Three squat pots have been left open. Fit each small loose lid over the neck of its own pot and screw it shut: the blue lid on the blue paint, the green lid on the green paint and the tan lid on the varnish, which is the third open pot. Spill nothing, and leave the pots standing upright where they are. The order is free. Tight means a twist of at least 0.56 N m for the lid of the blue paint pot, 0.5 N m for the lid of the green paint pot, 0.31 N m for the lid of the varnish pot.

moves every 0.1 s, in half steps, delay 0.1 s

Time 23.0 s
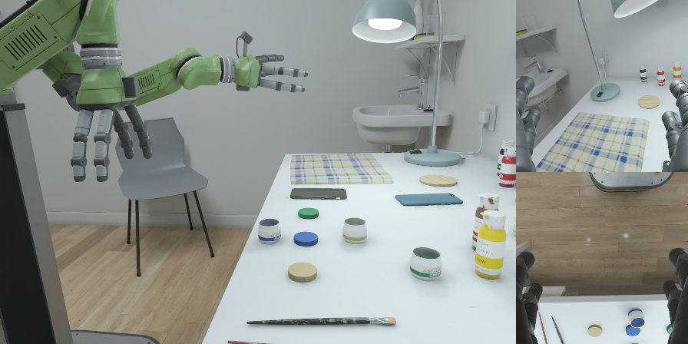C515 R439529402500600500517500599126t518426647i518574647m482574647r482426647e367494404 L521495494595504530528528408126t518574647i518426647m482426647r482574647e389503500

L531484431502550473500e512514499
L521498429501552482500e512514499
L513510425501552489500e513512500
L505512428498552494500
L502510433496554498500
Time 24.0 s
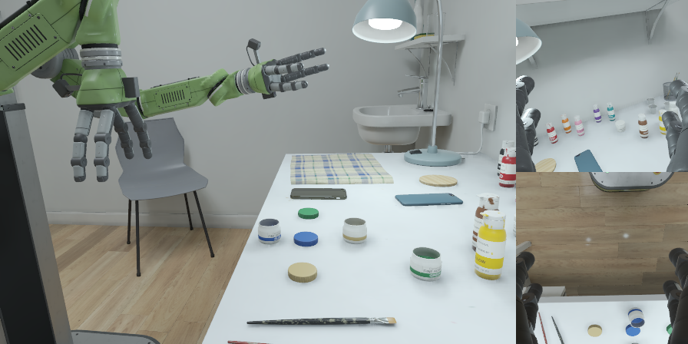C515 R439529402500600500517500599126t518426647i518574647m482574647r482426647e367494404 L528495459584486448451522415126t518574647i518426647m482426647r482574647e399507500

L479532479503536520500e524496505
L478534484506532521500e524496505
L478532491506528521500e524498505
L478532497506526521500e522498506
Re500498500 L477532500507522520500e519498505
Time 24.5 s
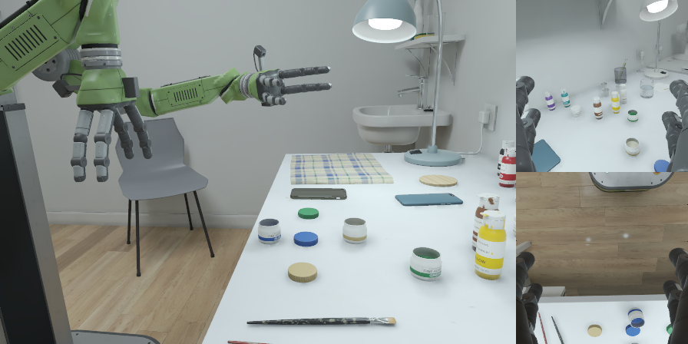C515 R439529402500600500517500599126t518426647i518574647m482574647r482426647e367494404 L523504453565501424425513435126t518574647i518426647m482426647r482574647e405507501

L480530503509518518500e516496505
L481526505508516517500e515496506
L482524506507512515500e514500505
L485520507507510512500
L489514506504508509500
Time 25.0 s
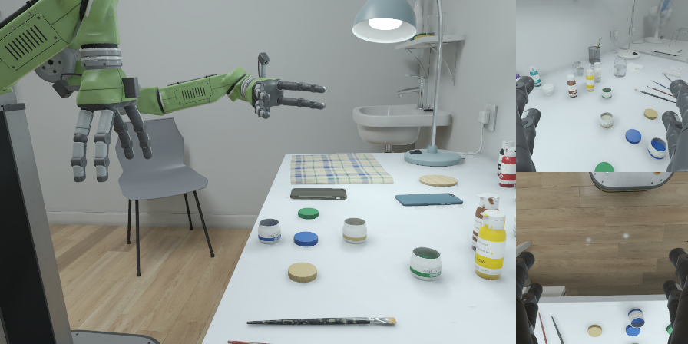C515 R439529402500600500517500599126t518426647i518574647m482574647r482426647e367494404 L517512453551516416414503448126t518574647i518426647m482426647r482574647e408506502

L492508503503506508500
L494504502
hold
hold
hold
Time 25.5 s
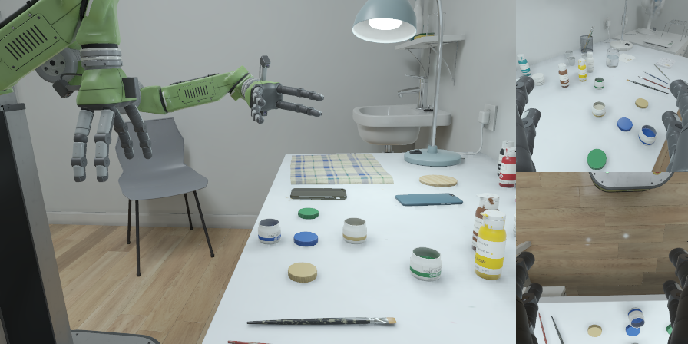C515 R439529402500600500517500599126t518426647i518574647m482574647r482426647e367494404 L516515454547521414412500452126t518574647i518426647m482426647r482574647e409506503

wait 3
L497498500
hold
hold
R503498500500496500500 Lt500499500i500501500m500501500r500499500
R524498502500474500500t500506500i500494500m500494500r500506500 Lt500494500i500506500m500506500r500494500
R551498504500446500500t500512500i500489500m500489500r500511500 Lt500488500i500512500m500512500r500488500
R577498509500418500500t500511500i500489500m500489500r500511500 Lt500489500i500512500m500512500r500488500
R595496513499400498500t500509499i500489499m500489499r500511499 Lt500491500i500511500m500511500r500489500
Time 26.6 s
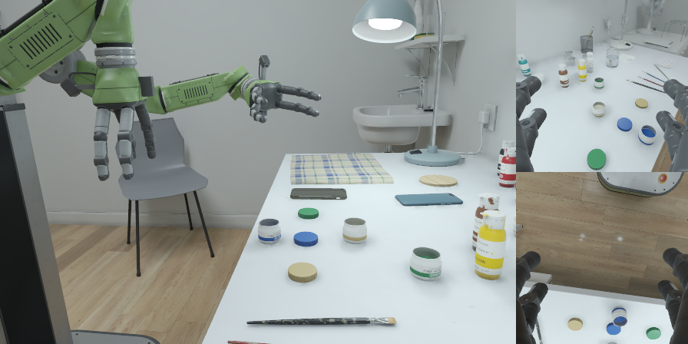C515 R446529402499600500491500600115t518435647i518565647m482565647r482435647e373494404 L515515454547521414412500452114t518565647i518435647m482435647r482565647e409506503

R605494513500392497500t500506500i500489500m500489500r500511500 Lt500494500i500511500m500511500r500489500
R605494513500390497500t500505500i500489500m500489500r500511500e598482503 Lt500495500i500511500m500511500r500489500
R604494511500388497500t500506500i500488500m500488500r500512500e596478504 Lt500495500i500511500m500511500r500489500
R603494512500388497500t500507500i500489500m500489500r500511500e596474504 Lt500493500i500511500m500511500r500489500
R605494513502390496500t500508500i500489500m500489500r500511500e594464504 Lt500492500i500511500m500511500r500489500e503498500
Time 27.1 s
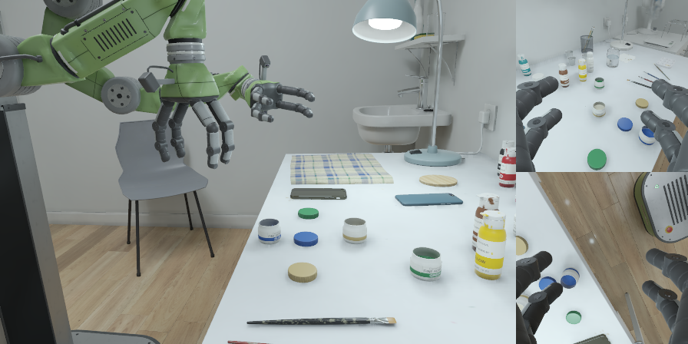C515 R473528405498600500412499548088t518445647i518549647m482549647r482451647e398488404 L516515454547521414412500452088t518555647i518451647m482451647r482549647e409505503

R605496513502390496500t500508500i500488500m500488500r500512500 Lt500491500i500511500m500511500r500489500
R605496513500390497500t500508500i500490500m500490500r500510500 Lt500491500i500510500m500510500r500490500
R605496513500390497500t500509500i500495500m500495500r500505500 Lt500491500i500505500m500505500r500495500
R605494513502390496500t500509500i500496500m500496500r500504500e593456507 Lt500492500i500504500m500504500r500496500
R601494511502392496500t500510500
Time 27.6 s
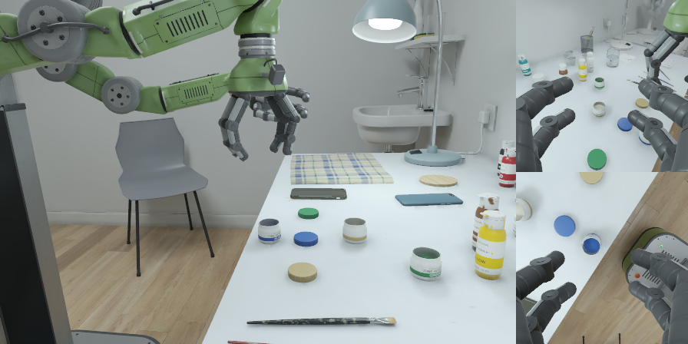C515 R501527408498600500412498453062t518458647i518536647m482536647r482464647e423476406 L516515454547521414412500452062t518542647i518464647m482464647r482536647e409505503

R580496509502414496500t500508499i500484497m500484497r500516497 Lt500491499i500516497m500516497r500484497
R556494507501438494500t500501500i500499500m500499500r500501500 Lt500498500i500501500m500501500r500499500
R526498505501468494500t500501500 Lt500494499i500507499m500507499r500493499
Re511522501 Lt500499500i500493501m500493501r500507501
R499498498500498497500 Lt500499500
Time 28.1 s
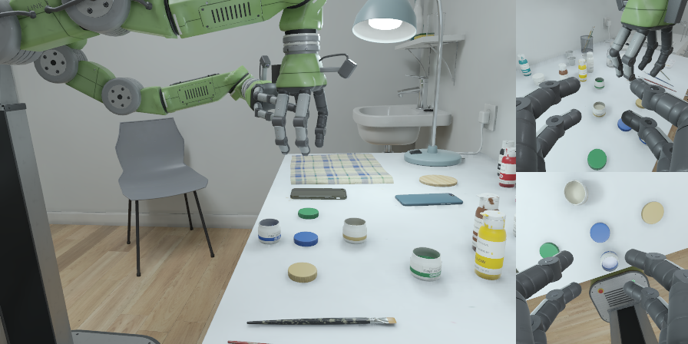C515 R517527410499600500452500412050t518465647i518532647m482532647r482468647e440466407 L516515454547521414412500452046t518534646i518471646m482471646r482529646e409506503

Re507522500
Re507518500 Lt500501500
hold
hold
L497496500
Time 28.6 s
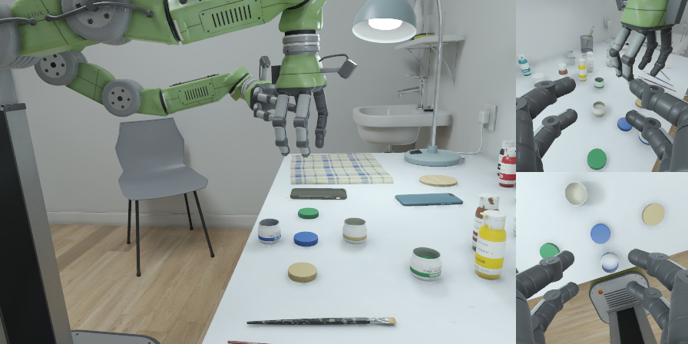C515 R517527410500600500452500412051t518466647i518533647m482533647r482467647e440470407 L516515454547521414412500452052t518534646i518466647m482466647r482534647e409507503

hold
hold
L496498498
R497500500
L497498500
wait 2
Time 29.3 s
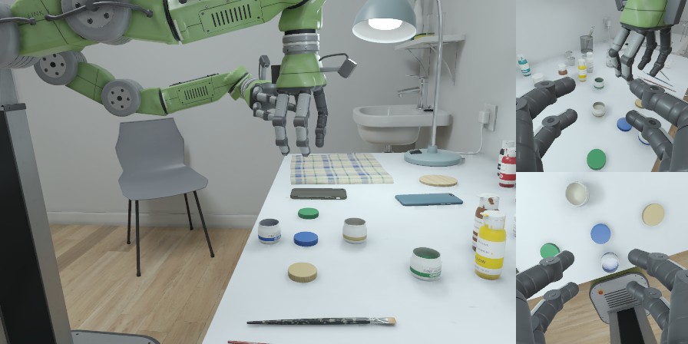C515 R517527410500600500452500412051t518466647i518533647m482533647r482467647e440469407 L515515454547521414412500452052t518534646i518466647m482466647r482534647e409507503

R497502500 L497502500
R497512500e504512499 L497512500e503514500
R497526500e504526499 L497528500e503530500
R496542498e503540500 L497542500e503542500
R497550500e503546500 L499550498e503544500
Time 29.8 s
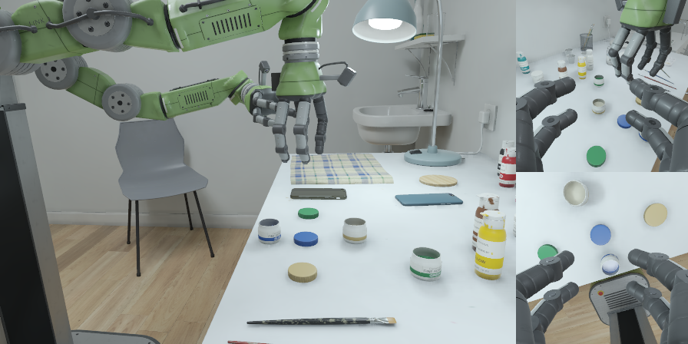C515 R517531410500600500452500412051t518466647i518533647m482533647r482467647e440472407 L515519454547521414412500452052t518534646i518466647m482466647r482534647e409510503

R497552500e504548499 L499550498e503544500
R497544500e504544499 L497544500e503544500
R497540500e504542499 L497542500e503544500
R496540498e504542499 L497540500e503544500
R497540500e504542499 L497540500e503544500
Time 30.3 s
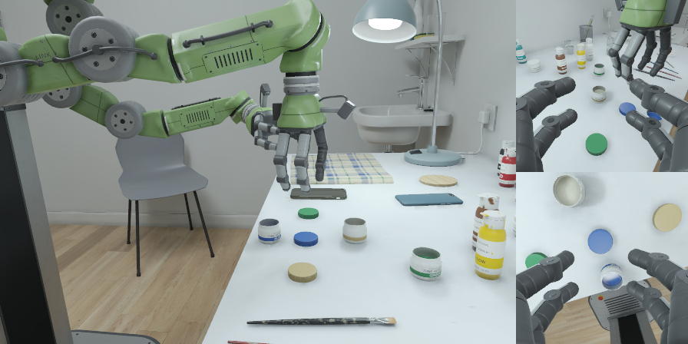C515 R517544410500600500452500412051t518466647i518533647m482533647r482467647e440484407 L515532454547521414412500452052t518534646i518466647m482466647r482534647e409522503

R497542500e504544499 L499542498e503544500
R497544500e504544499 L499544498e503544500
R497540500e504542499 L497540500e503542500
R497530500e504536499 L498530501e503540500
R497514500e504522499 L498516501e503528500
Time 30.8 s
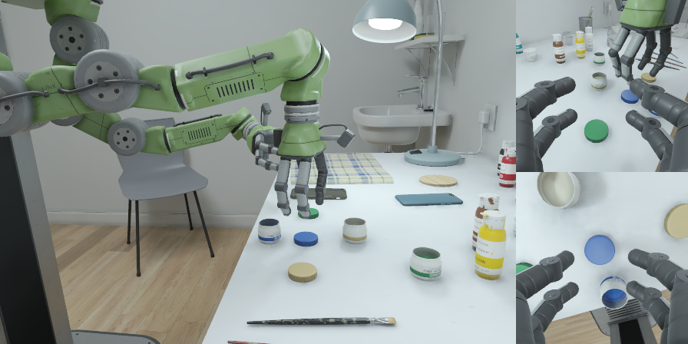C515 R517555410500600500452500412051t518466647i518533647m482533647r482467647e440496407 L515543454547521414412500452052t518534646i518466647m482466647r482534647e409533503

hold
hold
hold
hold
R499504498i500499500m500499500r500501500 L499498498
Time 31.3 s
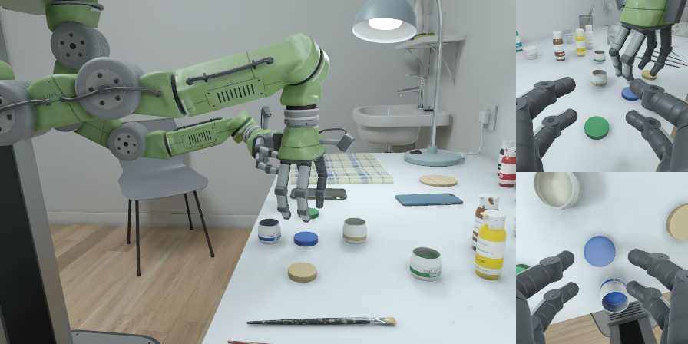C515 R517556410500600500452500412051t518466647i518533647m482533647r482467647e440499407 L515544455547521414412500452052t518534646i518466647m482466647r482534647e409537503

R500514500t500503499i500495499m500495499r500505499e506514501 Le503498500
R500526503t500514497i500479495m500479495r500521495e506526501 Le503496500
R499540506t500503499i500496499m500496499r500504499e505530504 Le503496500
R501548504t500499501i500503501m500503501r500497501e504528502 Le503496500
R498544501
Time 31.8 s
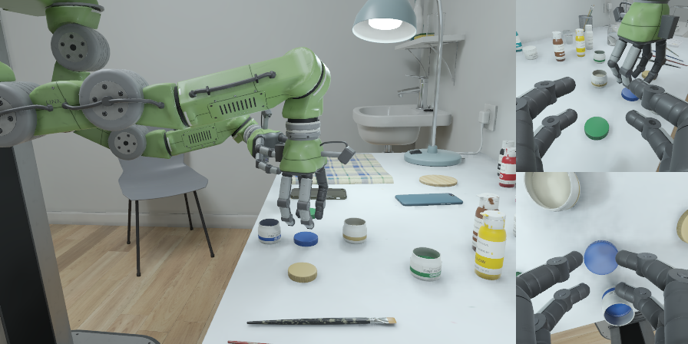C515 R518563411500600500452500412033t518473645i518522645m482522645r482478645e440503407 L515544454547521414412500452052t518534646i518466647m482466647r482534647e409536503

R497532500
R497524500
R497522500
R497512500i500501500m500501500
R497508500r500499500
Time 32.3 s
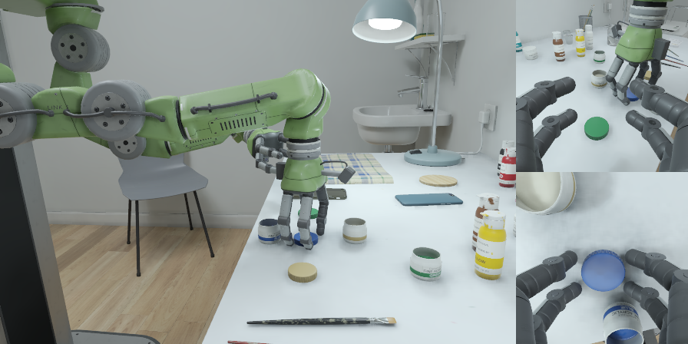C515 R518570411500600500452500412045t518469647i518530647m482530646r482470646e440508407 L515544454547521414412500452052t518534646i518466647m482466647r482534647e409536503

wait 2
Rr500498500
R496506498t500503500i500498500m500498500r500502500
Rt500505500i500495500m500496500r500504500
Rt500505500
R497506500t500505500m500496500r500504500
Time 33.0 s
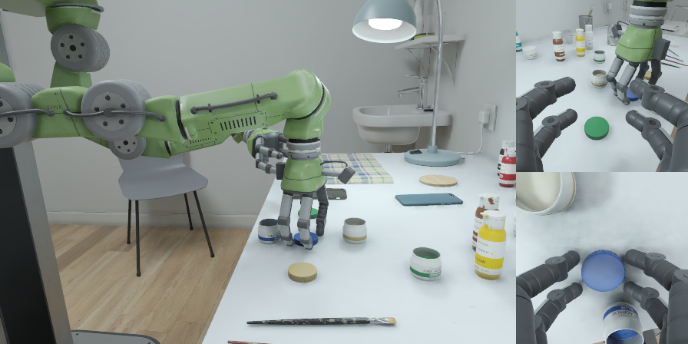C515 R518570411500600500452500412041t518472647i518529646m482530646r482472646e440507407 L515544454547521414412500452052t518534646i518466647m482466647r482534647e409536503

Rt500505500i500496500m500496500r500504500
Rt500505500i500496500
Rt500505500i500496500m500496500r500504500
Rt500505500i500496500m500496500r500504500
Rt500505500i500496500m500496500
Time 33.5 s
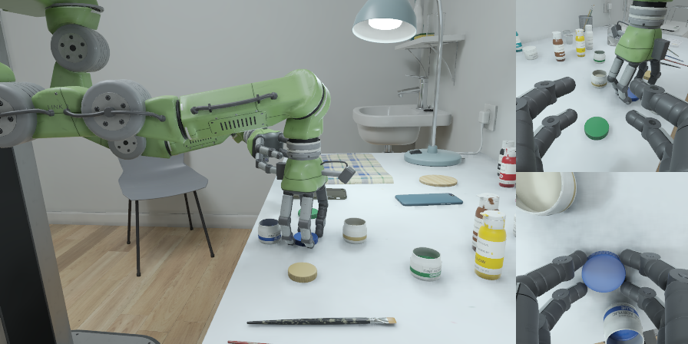C515 R518570411500600500452500412031t518479647i518525646m482527646r482477646e441507407 L515544454547521414412500452052t518534646i518466647m482466647r482534647e409536503

Rt500499500i500501501m500496501r500504501
Rt500501499i500499500m500500501r500499500
Rt500508497i500489497m500490497r500510497
Rt500516494i500478492m500480493r500520492
Rt500520492i500472488m500472489r500527488
Ri500473489r500525489
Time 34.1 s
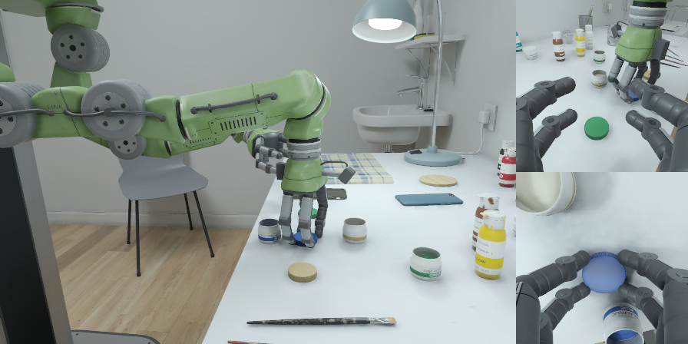C515 R518570411500600500452500412024t519482646i518523646m482524646r482480646e441507407 L515544454547521414412500452052t518534646i518466647m482466647r482534647e409536503

hold
Rm500475491
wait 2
R497480500
R494454499500498500500
R484428499500492497500
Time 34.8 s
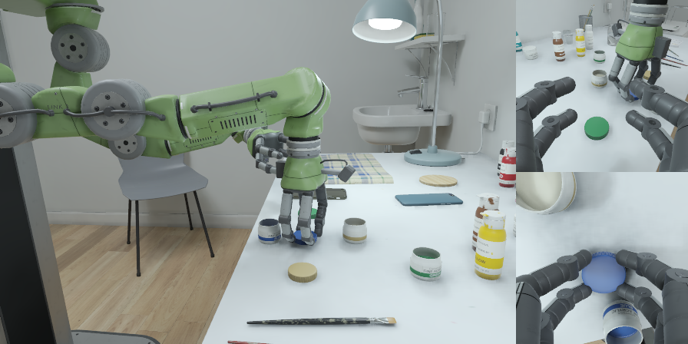C515 R518568411500600500452500412022t519483646i518521645m482522646r482481645e440507407 L515544454547521414412500452052t518534646i518466647m482466647r482534647e409536503

R467426503501484494500
R441450505500470487500
R419482506498456484500
R405502507497448482500
R400504508495446481500
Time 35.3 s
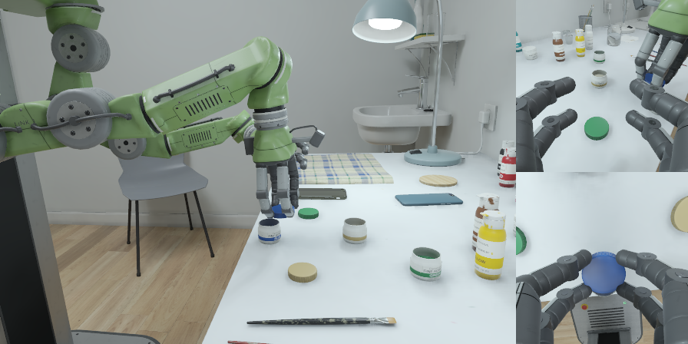C515 R505556412511599501476503403022t519483646i518521645m482522646r482481645e426510407 L515544454547521414412500452052t518534646i518466647m482466647r482534647e409536503

R412504507494452482500
R434502505495464486500
R462502504495478494500
Ri501475490m501475490r501524490
hold
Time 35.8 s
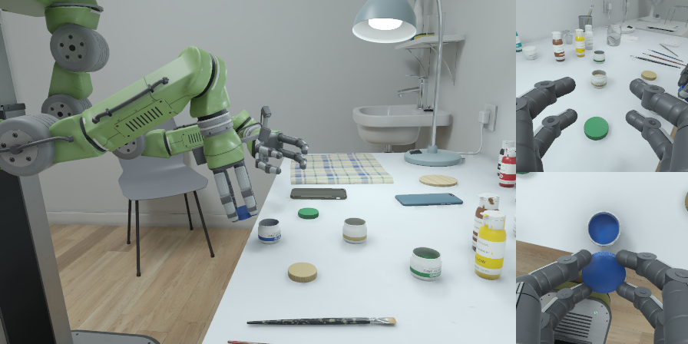C515 R489556414523597502509500400022t519483646i518521645m482522646r482481645e402520407 L515544454547521414412500452052t518534646i518466647m482466647r482534647e409536503

hold
L497498500
hold
R496498501
R494498499
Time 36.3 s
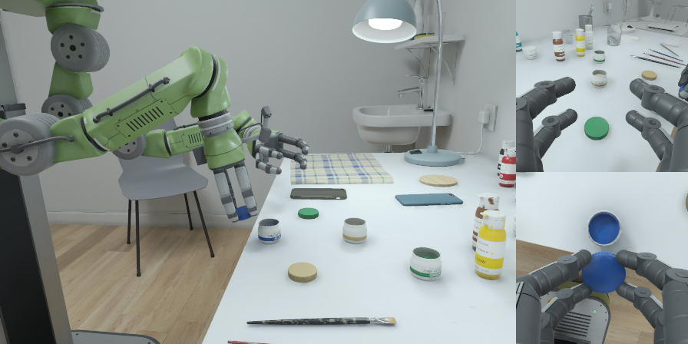C515 R489557414523597502509500400022t519483646i518521645m482522646r482481645e402520407 L515544454547521414412500452052t518534646i518466647m482466647r482534647e409536503

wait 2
Ri501475490m501475489r501524490
hold
R502500499i501475490m501475489r501524490
R510502500i501475490m501475489r501524490
R521504501t498518492i501475490m501475490r501524490
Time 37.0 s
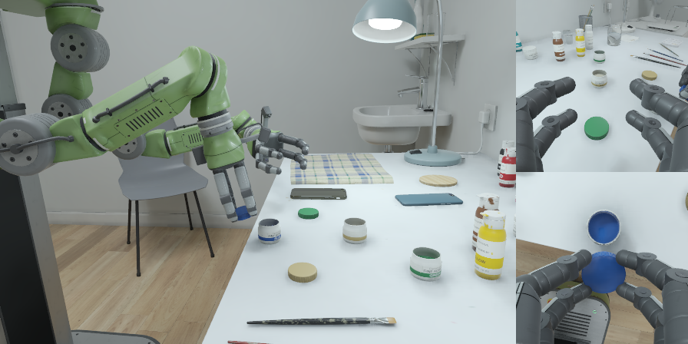C515 R489557414523597502509500400022t519483646i518521645m482522646r482481645e402520407 L515544454547521414412500452052t518534646i518466647m482466647r482534647e409536503

R531506501i501475490m501475490r501524490
R534506502502502499500i501475490m501475490r501524490
R528504501i501475490m501475489r501524490
R518504501i502475490m502475489r502524490
R508508501i502475490m502475489r502524490
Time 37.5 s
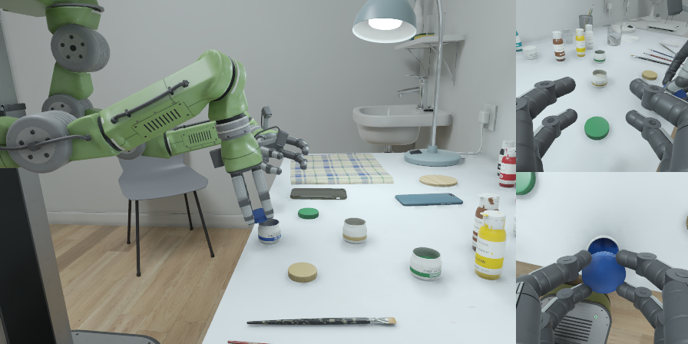C515 R497558414522597502508500400022t519483646i518521645m482522646r482481645e408519407 L515544454547521414412500452052t518534646i518466647m482466647r482534647e409536503

R503512500i502475490m502475489r502524490
R506508501i502475490m502475489r502523490
R510502500i502475490m502475489r502523490
R513498500i502475490m502475489r502523490
R510498500500500503500i502475490m502475489r502523490
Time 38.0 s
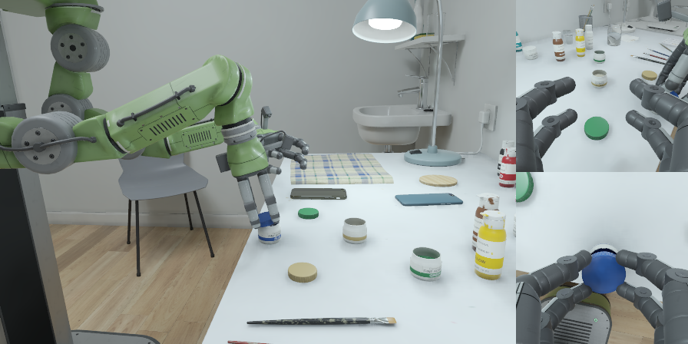C515 R499560415523597502508500400022t519483646i518521645m482522646r482481645e410520407 L515544454547521414412500452052t518534646i518466647m482466647r482534647e409536503

R508500501499500511500i502475490m502475489r502523490
R508500501498500517500i502475490m502475489r502523490
R508502501499500521500i502475490m502475489r502523490
R507504500499500521500i502475490m502475489r502523490
R504502499499500518500i502475490m502475489r502523490
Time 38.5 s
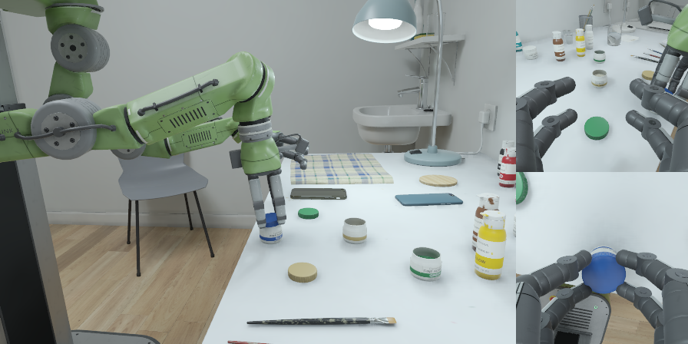C515 R502561415509600501508500400022t519483646i518521645m482522646r482481645e419514408 L515544454547521414412500452052t518534646i518466647m482466647r482534647e409536503

R502502499499500516500i502475490m502475489r502523490
R500504500i502475490m502475489r502523490
R498504501500500503500i502475490m502475489r502523490
R497502500i502475490m502475489r502523490
Ri502475490m502475489r502523490
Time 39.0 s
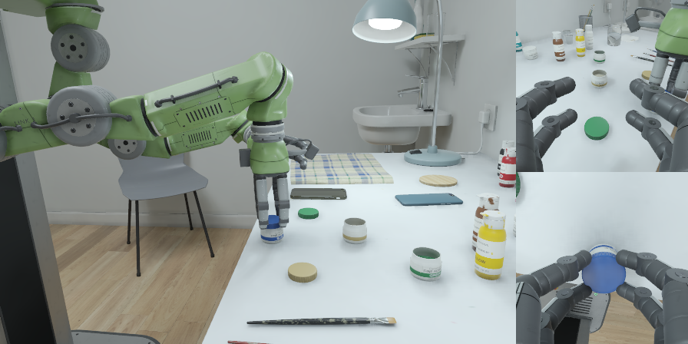C515 R502562415500600500508500400022t519483646i518521645m482522645r482481645e426509408 L515544454547521414412500452052t518534646i518466647m482466647r482534647e409536503

Ri502475490m502475489r502523490
Ri502475490m502475489r502523490
R497504500t499523489i502468486m502468485r502530486
R497510500t499527486i502463481m502463480r502535481
R497514500500508500500i502463481m502463480r502536481
R499514498500530500500i502463481m502463480r502536481
R499514498501556502500i502464482m502463481r502536481
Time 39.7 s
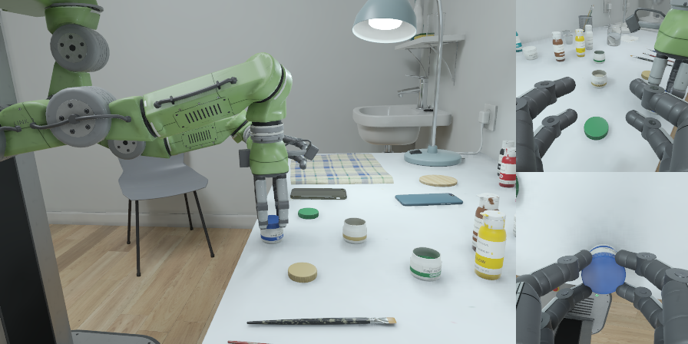C515 R502562415501600500503500400021t519484645i518520645m482522645r482481645e426510408 L515544454547521414412500452052t518534646i518466647m482466647r482534647e409536503

R499514498501582502500i502464482m502463481r502535482
R498514497501600502500i502464482m502463481r502535482
R498514497501606502500i502464482m502463481r502535482
R496514498501606502500i502464482m502463481r502535482
R496514498501608502500i502464482m502463481r502535482
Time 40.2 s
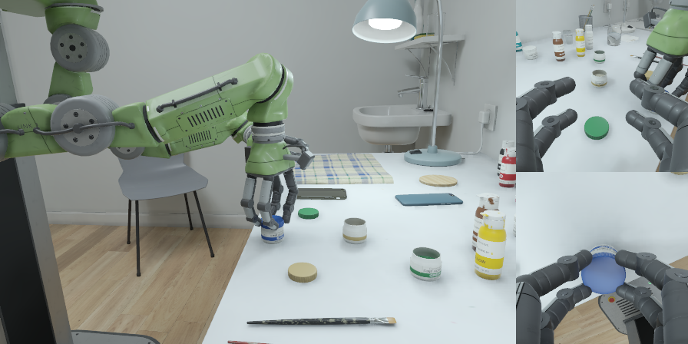C515 R503562415501600500431501427021t519484645i518520645m482522645r482481645e427513408 L515544454547521414412500452052t518534646i518466647m482466647r482534647e409536503

R495516496501608502500i502464482m502463481r502536481
R495514496501608502500i502464482m502463481r502536481
R495514496501606502500i502464482m502463481r502535482
R493514498501606502500t498526486i502464482m502463481r502535482
R493516498501608502500i502464482m502463481r502535482
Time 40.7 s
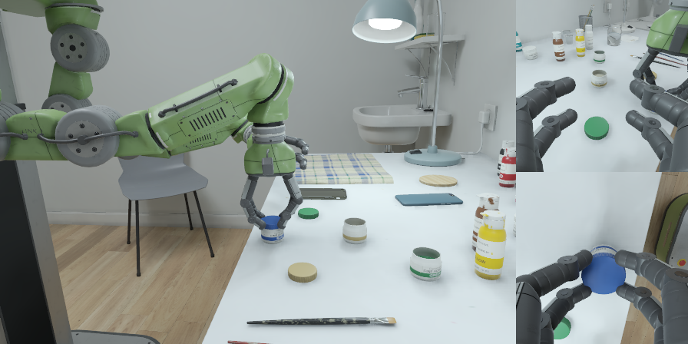C515 R503563414501600500401501514020t519484645i518520645m482522645r482481645e428518408 L515544454547521414412500452052t518534646i518466647m482466647r482534647e409536503

R494516499501608502500i502465482m502463481r502535482
R494514499500608500500i502465482m502463480r502535481
R494514499500608500500i502465482m502463480r502535481
R494514499501606502500i502465482m502463480r502535481
R494516499501606502500i502465483m502463481r502535482
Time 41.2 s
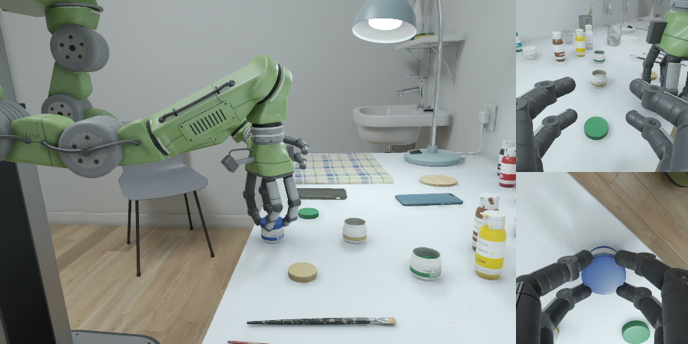C515 R502563414501600500455501589020t519484645i518520645m482522645r482481645e428523408 L515544454547521414412500452052t518534646i518466647m482466647r482534647e409536503

R494516499501608502500i502465483m502463481r502535482
R493514500501608502500i502465483m502463481r502535482
R494514499501606502500i502465483m502463481r502535482e498510501
R496516501501606502500i503465483m502463481r502535482e494502502 Le500504500
R496516501501608502500i503465483m503463481r503535482
